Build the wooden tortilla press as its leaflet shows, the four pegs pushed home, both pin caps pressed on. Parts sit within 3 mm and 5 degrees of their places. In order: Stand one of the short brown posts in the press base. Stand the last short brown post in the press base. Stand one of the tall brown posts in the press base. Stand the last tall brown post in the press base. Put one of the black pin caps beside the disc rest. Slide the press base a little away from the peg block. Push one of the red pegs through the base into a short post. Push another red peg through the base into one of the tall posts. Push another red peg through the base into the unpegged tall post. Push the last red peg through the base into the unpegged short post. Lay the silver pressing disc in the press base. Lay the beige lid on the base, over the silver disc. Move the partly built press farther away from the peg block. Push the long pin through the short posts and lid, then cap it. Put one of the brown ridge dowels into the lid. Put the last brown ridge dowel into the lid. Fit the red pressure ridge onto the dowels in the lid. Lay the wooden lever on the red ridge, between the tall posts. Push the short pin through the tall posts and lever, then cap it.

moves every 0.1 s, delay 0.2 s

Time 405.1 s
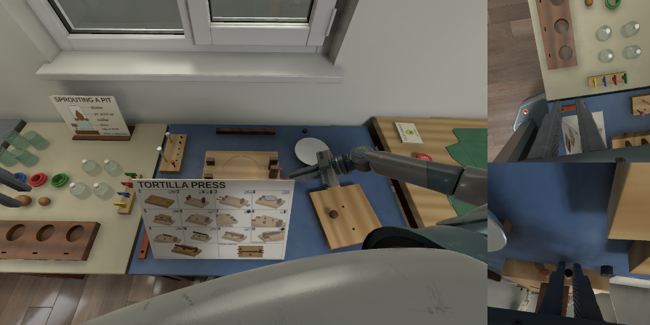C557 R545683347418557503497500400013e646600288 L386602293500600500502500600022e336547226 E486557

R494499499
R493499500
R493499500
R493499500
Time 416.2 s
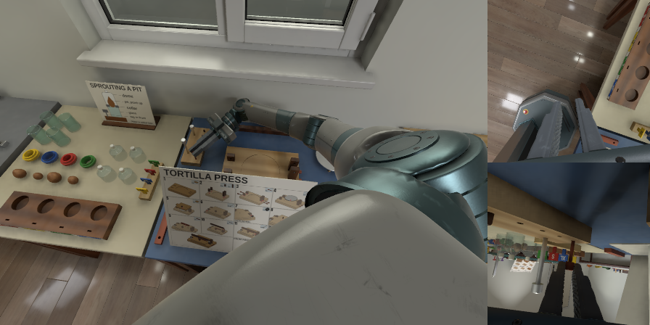C557 R452667367424531443560500420013e564619352 L372602244500600500464500593022e351547163 E463557

R507485486503502488500e525479510
R510492485503504485500e524476512
R513499488504504482500e520475512
R515503494505505481500
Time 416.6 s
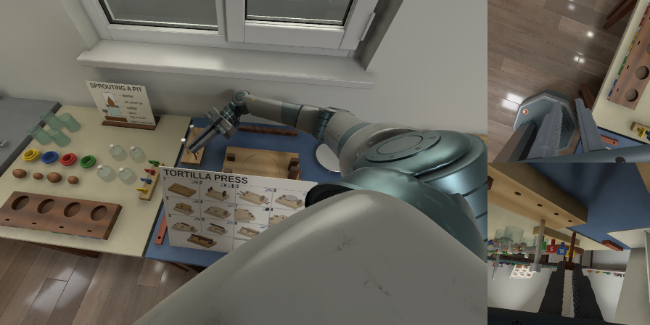C557 R453660364427541445559496419013e572612355 L372602244500600500464500593022e351547163 E463557

R516505500505505479500
R516506505505505479500
R515507509505505479500
R514508511505505479500
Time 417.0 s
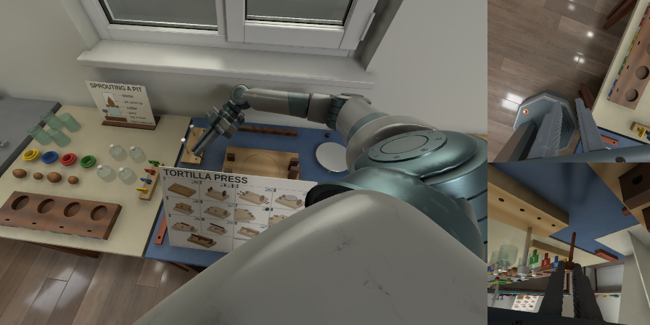C557 R458661362436560452551487415013e577603360 L372602244500600500464500593022e351547163 E463557

R513508513505506479500
R512509513506506479500
R510509512506506479500
R508509512506506479500
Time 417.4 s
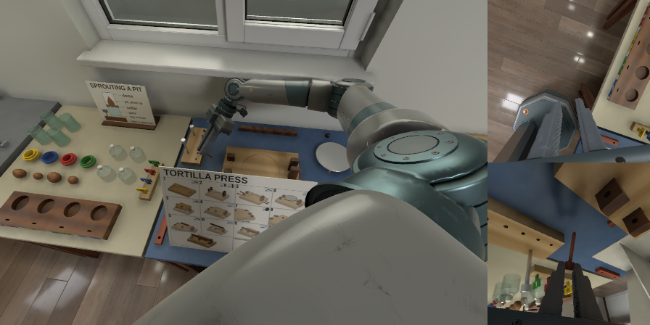C557 R463664366451577460541480411013e574596364 L372602244500600500464500593022e351547163 E463557

R505509511506507480500
R504509509506507480500
R503509507506508480500
R502509506506508480500
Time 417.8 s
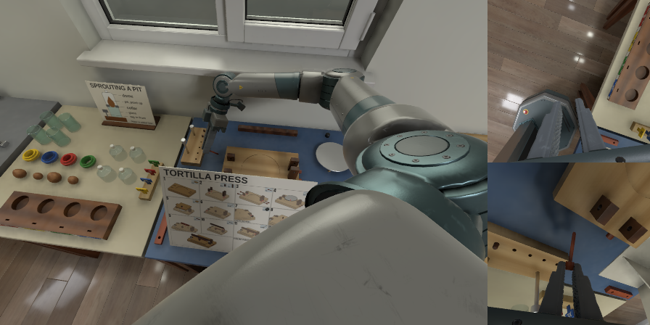C557 R465668370469590469528477407013e565592368 L372602244500600500464500593022e351547163 E463557

R500510504507508480500
R499510503507508480500
R499511501508508480500
R500512500508508481500
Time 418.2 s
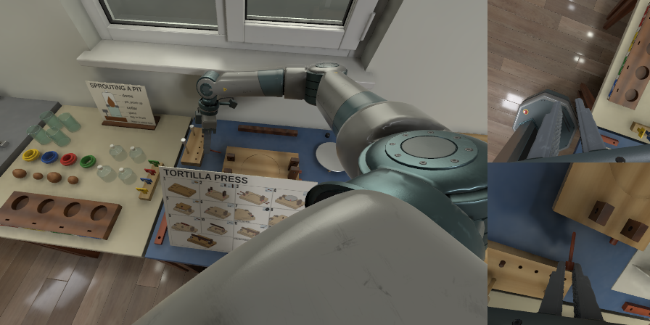C557 R465672373490597477513479403013e552591370 L372602244500600500464500593022e351547163 E463557

R502514498509508481500
R503515496509508482500
R504516494509508483500
R505516494509508484500
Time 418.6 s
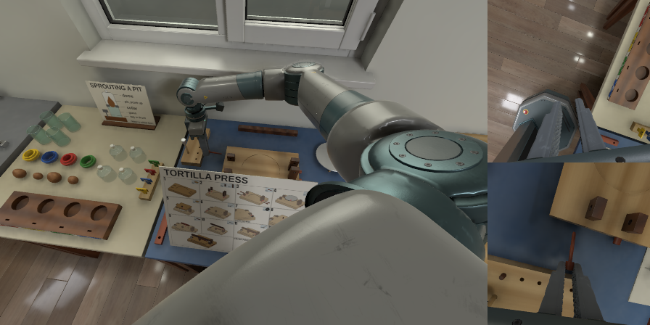C557 R465677373511598487499487401013e538592369 L372602244500600500464500593022e351547163 E463557

R506513495507506488500
R505509496506504491500
R504505497
hold
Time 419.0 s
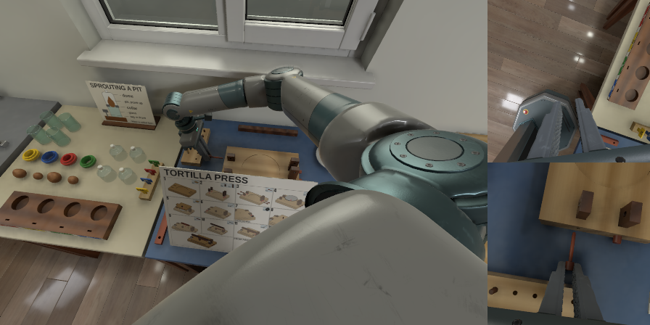C557 R467682371529596494489498401013e529594367 L372602244500600500464500593022e351547163 E463557

hold
hold
hold
hold
R502500499
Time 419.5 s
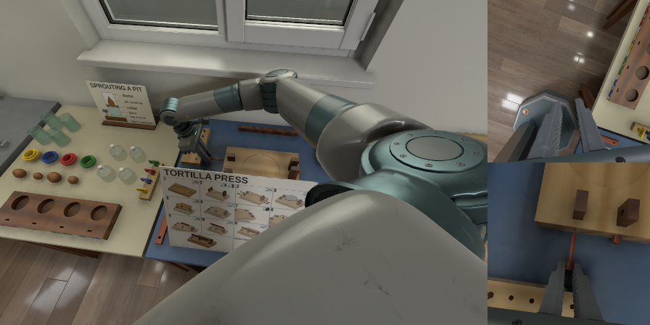C557 R467683370531595496488500401013e528594367 L372602244500600500464500593022e351547163 E463557

R503500499500501501500
R503501499
R504500499
R505500498
R506499498
R507499499
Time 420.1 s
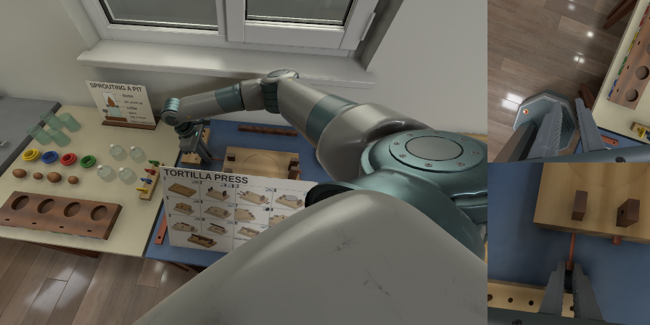C557 R468684370530595496487500401013e529595367 L372602244500600500464500593022e351547163 E463557

R507499499
R508500499
R507500499
R507499499
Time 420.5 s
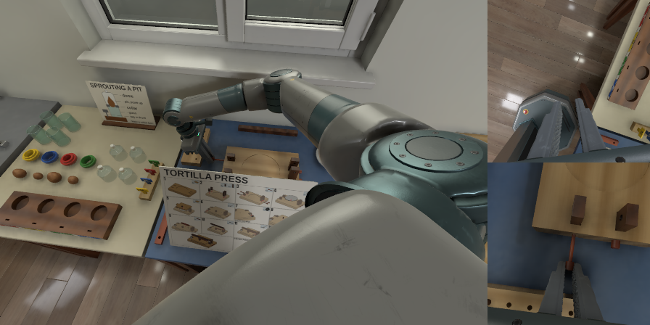C557 R470683369530595496487500401013e531594367 L372602244500600500464500593022e351547163 E463557

R507499499
R508499499
R508500499
R508499499
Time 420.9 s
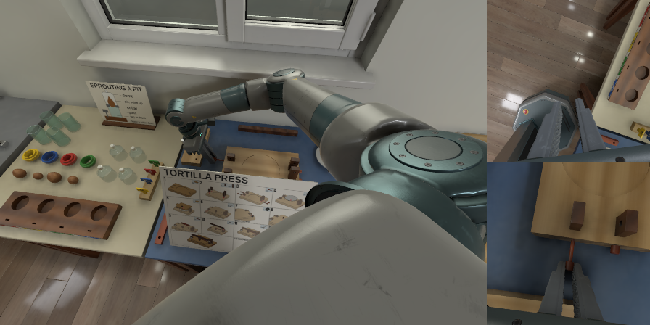C557 R472683369530595496487500401013e534594368 L372602244500600500464500593022e351547163 E463557

R507499499
R507499499
R507500499
R507499499
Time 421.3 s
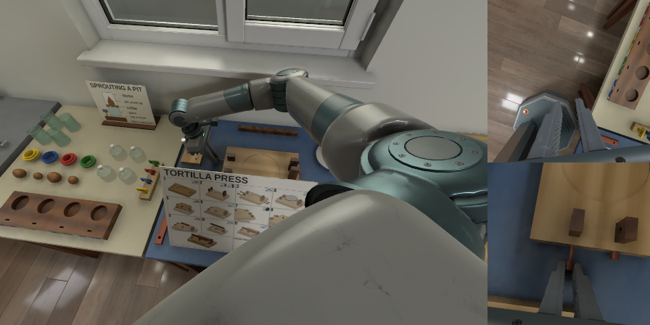C557 R475683369530595496487500401013e536594368 L372602244500600500464500593022e351547163 E463557

R508499499
R508499499
R508500499
R507499499
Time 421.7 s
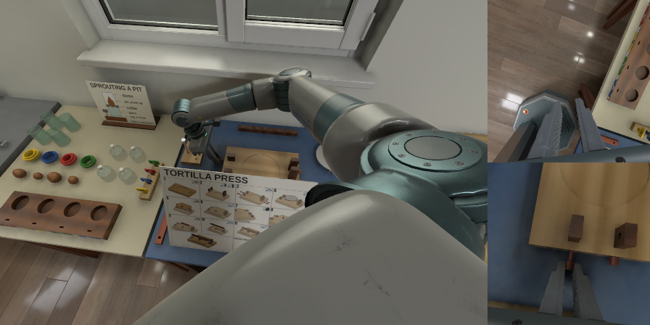C557 R477683369530595496487500401013e538594368 L372602244500600500464500593022e351547163 E463557

R507499498
R507499499
R507500499
R507500499
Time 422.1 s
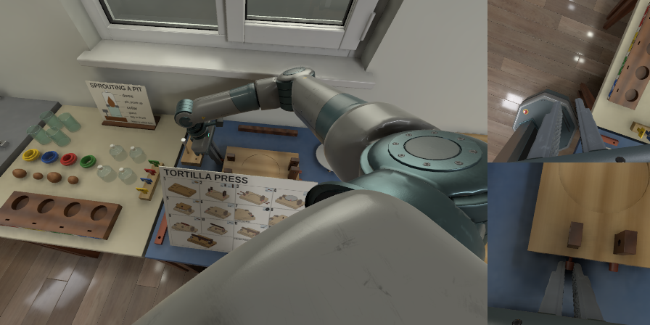C557 R479683368530595496487500401013e540594368 L372602244500600500464500593022e351547163 E463557

hold
R504500499
R501499500
hold
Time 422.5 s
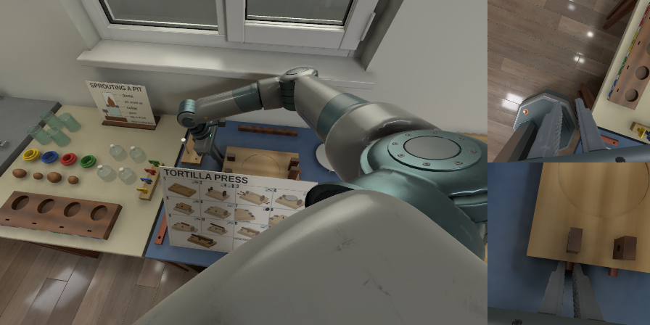C557 R480683368530595496487500401013e542594369 L372602244500600500464500593022e351547163 E463557

hold
hold
hold
hold
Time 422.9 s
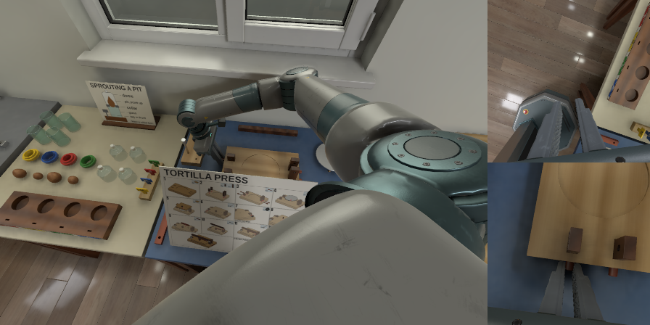C557 R480683368530595496487500401013e541594369 L372602244500600500464500593022e351547163 E463557

R501500499
R502500499
R503500498500499500500
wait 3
R502500499500500500500
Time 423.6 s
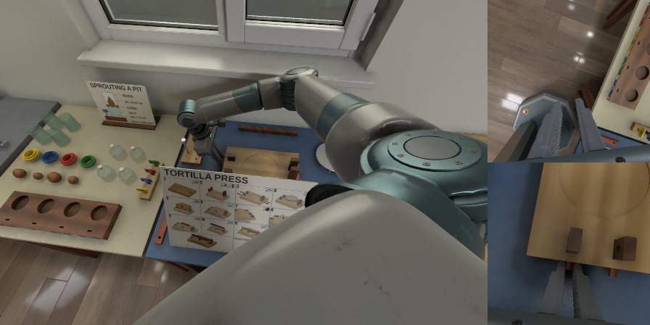C557 R480683368530595496488500401013e542594369 L372602244500600500464500593022e351547163 E463557

R501500499500500500510
hold
hold
R500499500
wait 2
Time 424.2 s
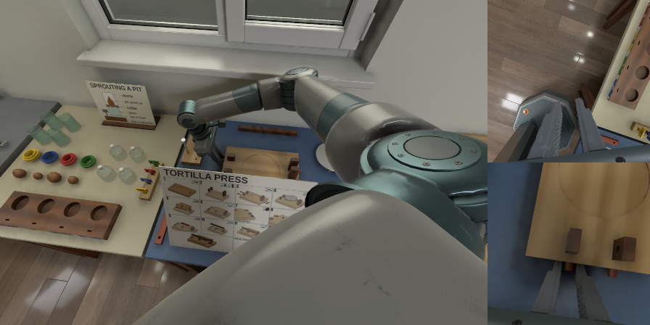C557 R480684368530595496488500401023e541594369 L372602244500600500464500593022e351547163 E463557

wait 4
R502500500
hold
hold
R501494500
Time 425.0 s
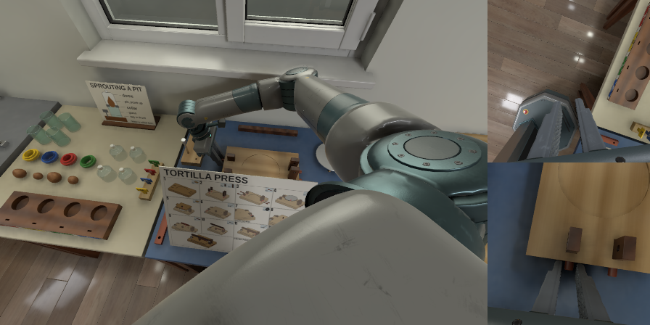C557 R480684368530595496488500401023e541594369 L372602244500600500464500593022e351547163 E463557

R500487500
R498475500
R497465500
R498454500
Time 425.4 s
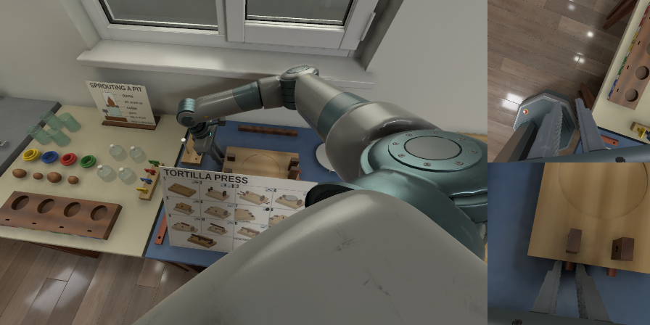C557 R480680368530595496488500401023e542592369 L372602244500600500464500593022e351547163 E463557

R499447500
R500440500
R501437500499500499513e499460512
R501435500e498447514
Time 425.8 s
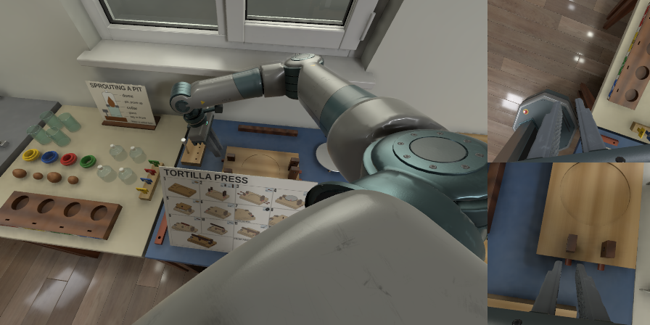C557 R479662368530595497488500401023e543584372 L372602244500600500464500593022e351547163 E463557

R501435500e498441513
R502435499e498439510
R502435499e499439507
R501437499500500500500e498444504 Le499500501
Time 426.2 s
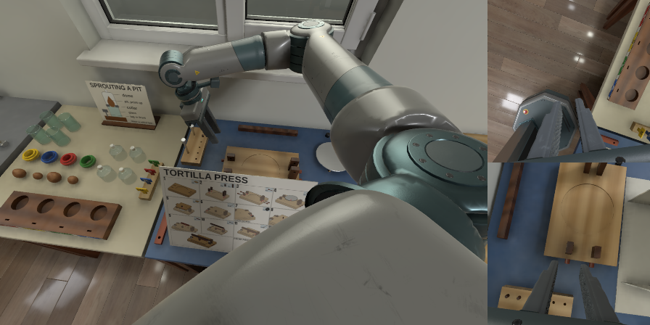C557 R479639368530595496488500401036e543564377 L372602244500600500464500593022e351547163 E463557

R501442500e499451501
R501454500e497457499
R501469500e499471499
R501483500e499486499
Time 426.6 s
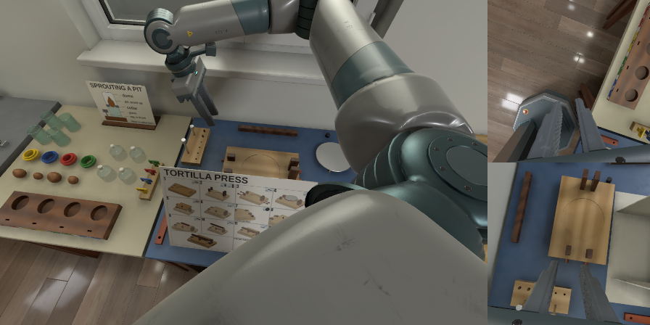C557 R479619368530595497488500401036e543547378 L372603244500600500464500593022e351547163 E463557

Re497493499
hold
hold
hold
